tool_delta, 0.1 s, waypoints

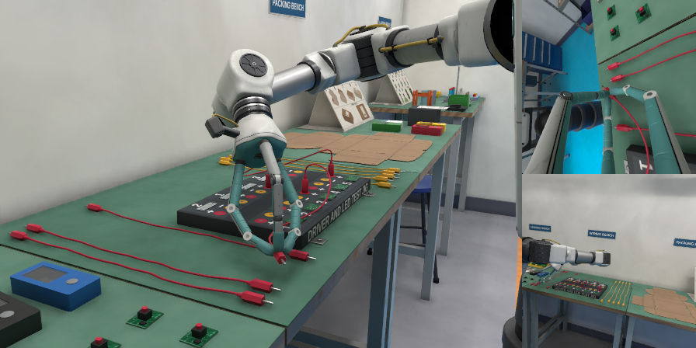R 25 255 612, 17 72 -67, -18 69 70, 2, tips 0 -4 197, 9 2 198, -9 2 198. Base. Camera 1102, 0 25 97, 100 -1 0

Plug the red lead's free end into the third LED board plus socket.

R501500500500499500498t500503499i489497496m512496496 B500500500
